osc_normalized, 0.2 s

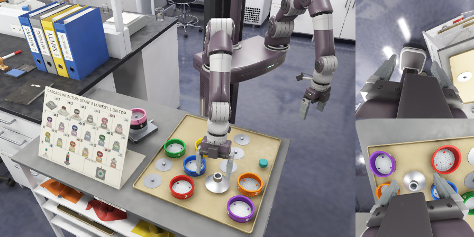R 503 -505 97, 20 -20 -96, -75 -66 -2, 94. L 449 35 107, 0 0 -100, 0 -100 0, 94. Base. Camera 1050 -918 877, -70 36 -62, 49 87 -4

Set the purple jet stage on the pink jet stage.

[0.281, 0.059, -0.033, -0.047, -0.026, 0.113, -1.00, 0.000, 0.000, 0.000, 0.000, 0.000, 0.000, -1.00, 0.000, 0.000, 0.000]
